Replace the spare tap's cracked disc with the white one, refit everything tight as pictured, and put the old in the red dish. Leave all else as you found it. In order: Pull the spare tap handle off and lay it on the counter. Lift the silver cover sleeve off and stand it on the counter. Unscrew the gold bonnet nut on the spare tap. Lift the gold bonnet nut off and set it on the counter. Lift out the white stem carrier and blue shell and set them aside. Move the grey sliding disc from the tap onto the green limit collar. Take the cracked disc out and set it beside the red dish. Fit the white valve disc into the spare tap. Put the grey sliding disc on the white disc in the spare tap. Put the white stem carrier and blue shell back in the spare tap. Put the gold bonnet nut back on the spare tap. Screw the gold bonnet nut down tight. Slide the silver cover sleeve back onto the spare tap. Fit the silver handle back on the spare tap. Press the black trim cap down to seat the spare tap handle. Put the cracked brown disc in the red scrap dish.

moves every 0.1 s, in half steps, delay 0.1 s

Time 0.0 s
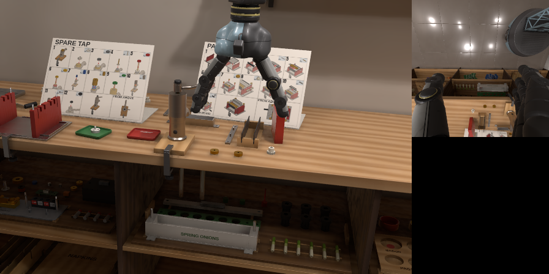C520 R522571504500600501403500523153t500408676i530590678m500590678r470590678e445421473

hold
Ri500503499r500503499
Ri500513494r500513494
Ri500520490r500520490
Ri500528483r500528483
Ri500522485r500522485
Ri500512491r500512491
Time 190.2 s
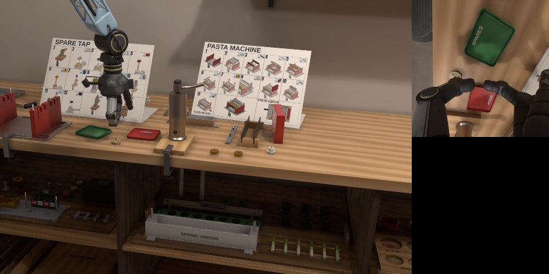C520 R428633643500600504501496600015t500478657i530624657m500516659r470624658e381472587

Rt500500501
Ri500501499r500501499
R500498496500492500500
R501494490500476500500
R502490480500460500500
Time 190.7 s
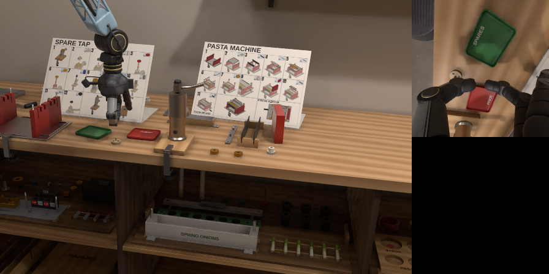C520 R428633642500600504496496600016t500479658i530623658m500518660r470622659e382472587

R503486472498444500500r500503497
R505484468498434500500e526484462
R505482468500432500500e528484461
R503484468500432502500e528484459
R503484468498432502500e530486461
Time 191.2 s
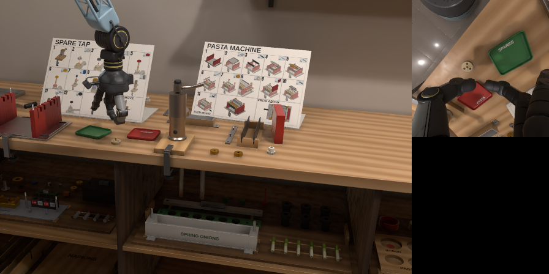C520 R429629635498600504444496583016t500479658i530623658m500518660r470622659e388467578

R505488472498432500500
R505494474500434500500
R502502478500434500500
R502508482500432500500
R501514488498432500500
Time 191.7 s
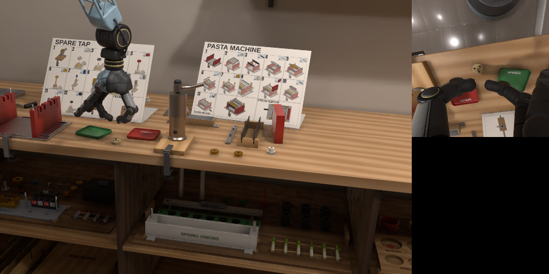C520 R430627628497600502406496533016t500479658i530623658m500518660r470622659e396465568

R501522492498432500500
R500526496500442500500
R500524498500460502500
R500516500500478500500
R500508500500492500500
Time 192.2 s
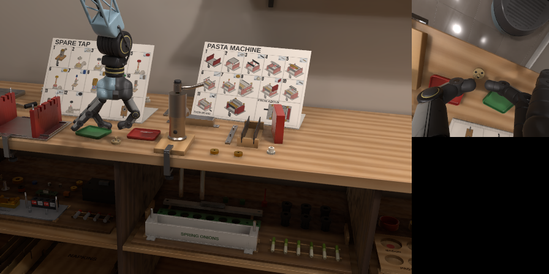C520 R430633626496600499402496483016t500479658i530623658m500518660r470622659e404468566

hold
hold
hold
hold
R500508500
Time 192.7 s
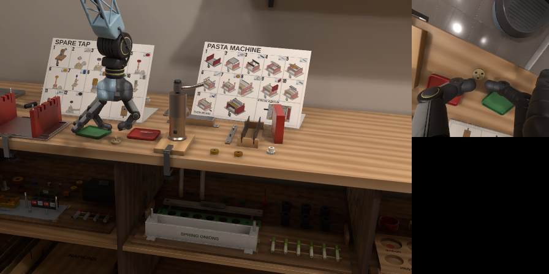C520 R430633626496600499402496481016t500479658i530623658m500518660r470622659e405469566

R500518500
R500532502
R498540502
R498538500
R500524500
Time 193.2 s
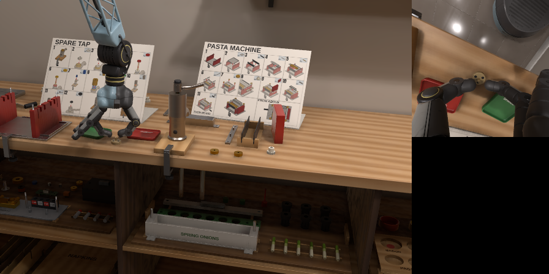C520 R430640626496600499402496481016t500479658i530623658m500518660r470622659e407473570

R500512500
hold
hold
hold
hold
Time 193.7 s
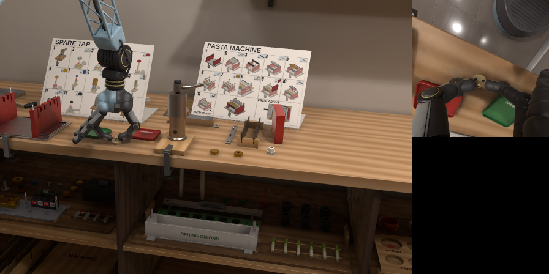C520 R430642627496600499402496482016t500480657i530623658m500518660r470622659e408475572

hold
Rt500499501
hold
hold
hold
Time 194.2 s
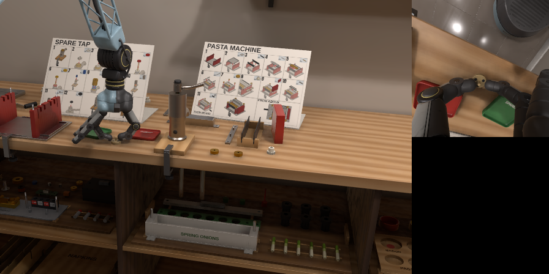C520 R430642627496600499402496482016t500480657i530623658m500518660r470622659e408475572

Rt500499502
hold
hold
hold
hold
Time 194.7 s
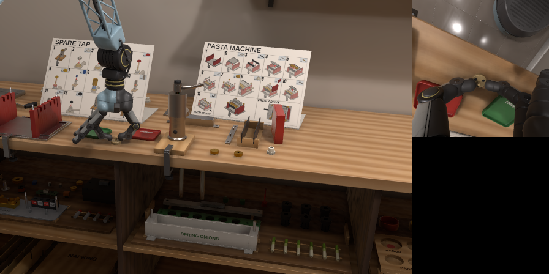C520 R430642627496600499402496482016t500480658i530623658m500518660r470622659e408475572

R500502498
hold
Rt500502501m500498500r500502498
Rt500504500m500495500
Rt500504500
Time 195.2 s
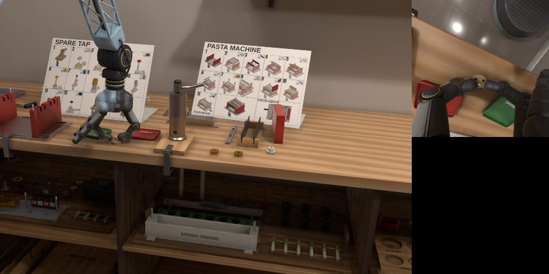C520 R430642626496600499402496481014t500481658i530623658m500518660r470622660e408475571

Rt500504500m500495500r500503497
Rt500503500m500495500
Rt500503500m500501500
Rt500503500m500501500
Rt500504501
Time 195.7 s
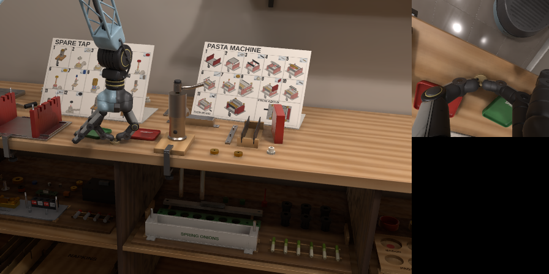C520 R430642626496600499402496481005t500485657i530623658m500513660r470621660e408475571

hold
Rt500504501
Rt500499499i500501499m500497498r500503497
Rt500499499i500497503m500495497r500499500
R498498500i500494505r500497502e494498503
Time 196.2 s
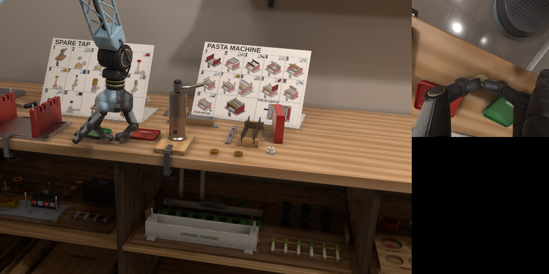C520 R430642626496600499402496482003t500489658i530623658m500515660r470621661e408475571

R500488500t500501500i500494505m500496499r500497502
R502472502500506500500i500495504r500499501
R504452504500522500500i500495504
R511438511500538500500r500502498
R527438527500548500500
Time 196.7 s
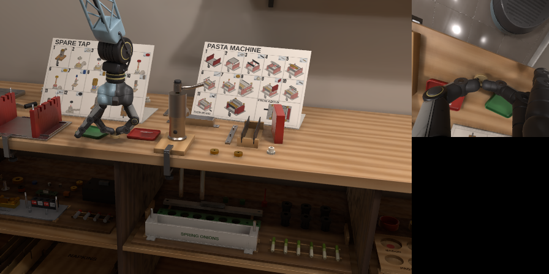C520 R431635627496600500400496492003t500487657i530615665m500513660r470614666e405471570

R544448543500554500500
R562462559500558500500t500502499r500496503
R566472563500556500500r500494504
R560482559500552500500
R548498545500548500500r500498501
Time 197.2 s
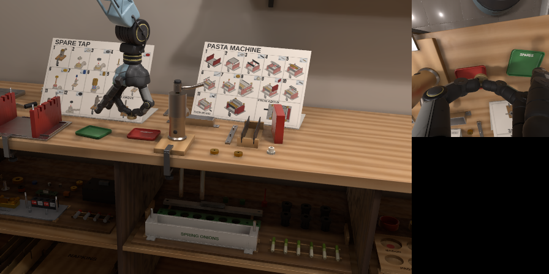C520 R445624640496600501409496542003t500487657i530613666m500513660r470609669e402471572

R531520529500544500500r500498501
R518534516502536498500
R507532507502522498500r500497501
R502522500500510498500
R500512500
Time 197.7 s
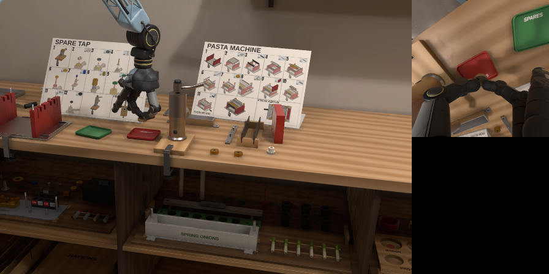C520 R451629646497600502427496568003t500487657i530613666m500513660r470605671e403478580

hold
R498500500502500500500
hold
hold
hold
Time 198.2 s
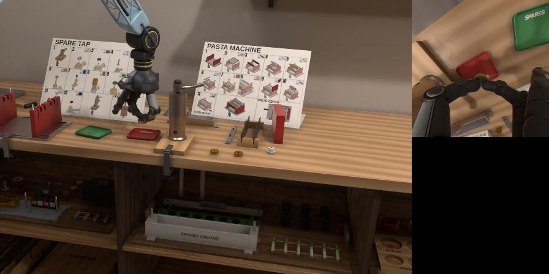C520 R451630646497600503428496569003t500487657i530613666m500513660r470605671e403478580

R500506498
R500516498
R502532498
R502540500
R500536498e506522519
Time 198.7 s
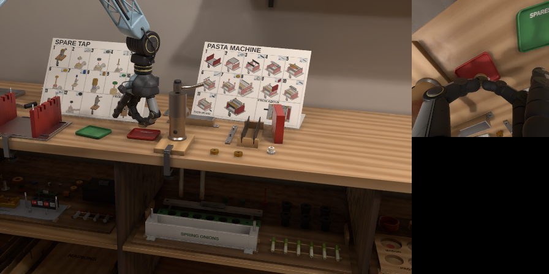C520 R451635646497600503427496569003t500487657i530613666m500513660r470605671e405480581

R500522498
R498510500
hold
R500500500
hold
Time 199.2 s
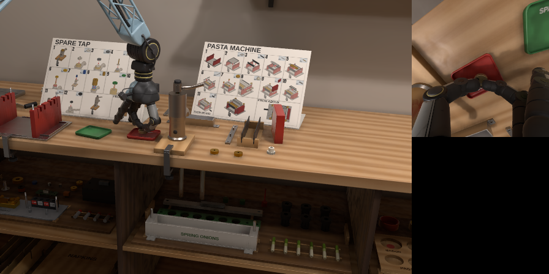C520 R451639646497600503428496569003t500487657i530613666m500513660r470605671e406483584

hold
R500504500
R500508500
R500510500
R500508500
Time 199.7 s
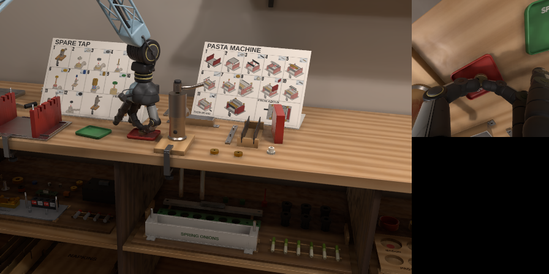C520 R451641646497600503428496569003t500487657i530613666m500513660r470605671e406484584

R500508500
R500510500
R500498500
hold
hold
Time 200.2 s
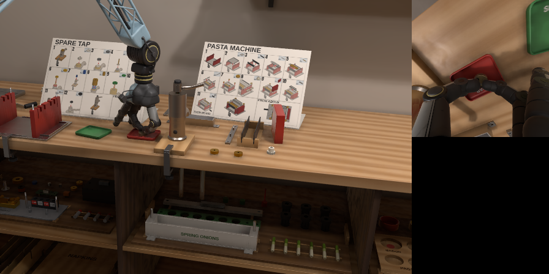C520 R451641646497600503427496569002t500488657i530613666m500513660r470605671e406484585

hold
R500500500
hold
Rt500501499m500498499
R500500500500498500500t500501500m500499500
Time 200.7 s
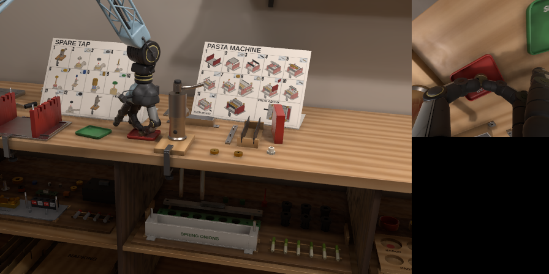C520 R451641646497600503428496569003t500488657i530613666m500513660r470605671e406484585

R500500500500496500500t500499500m500501500
R500500500500500500500
Rt500498500m500501500
Rt500498500m500501500
Rt500496500m500504500
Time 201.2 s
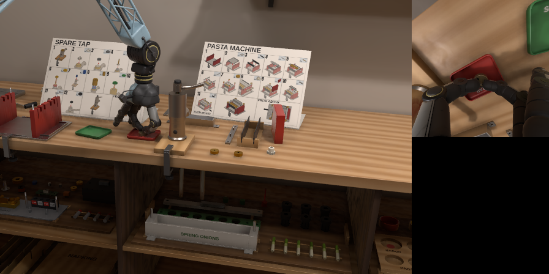C520 R451641646497600503427496568005t500486657i530613666m500515660r470605671e406484585

Rt500490500i500504497m500507499r500507496
R498498500t500485501i500507494m500510500r500512492
R498490500t500488501r500513491
R500476500t500494500i500505496r500511492
R500454498t500498500i500509492r500508494
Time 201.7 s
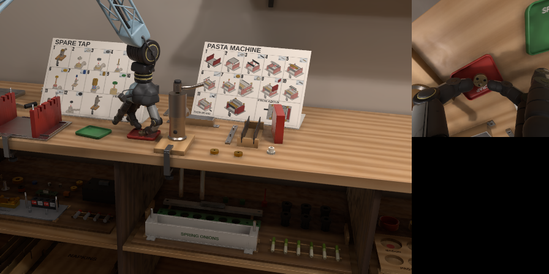C520 R451640646497600503427496568028t500473658i530616664m500525660r470616663e406484584

R498436496r500506496
R489420487i500505496r500504497
R484414478i500504496
R479422470i500503497
R477442467i500501499
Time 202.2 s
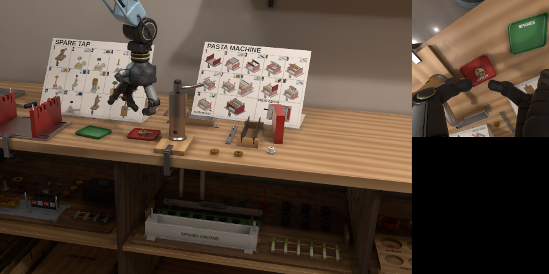C520 R449621643498600504427496568030t500472658i530624658m500525660r470625657e400473576

R482464476498502502500
R489478485
R495490493
R498498498
hold
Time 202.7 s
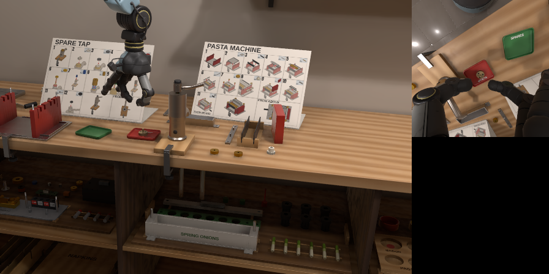C520 R445614638497600503428496569030t500472658i530624657m500525660r470625657e395465570

hold
hold
hold
hold
hold
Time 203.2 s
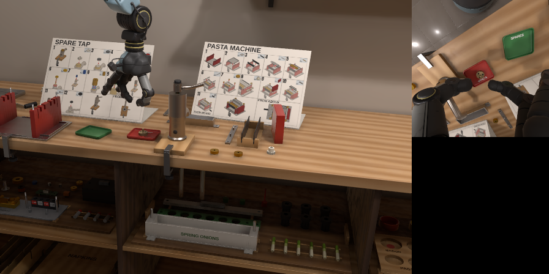C520 R445614638497600503428496569030t500472658i530624657m500525660r470625657e395465570

hold
hold
hold
hold
hold
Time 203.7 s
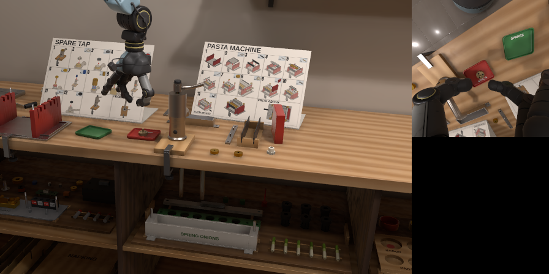C520 R445614638497600503428496569030t500472658i530624657m500525660r470625657e395465570

hold
hold
hold
hold
hold
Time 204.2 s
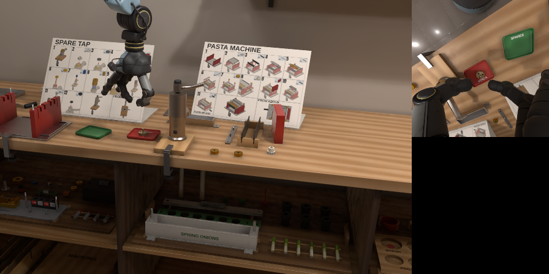C520 R445614638497600503428496569030t500472658i530624657m500525660r470625657e395465570

done
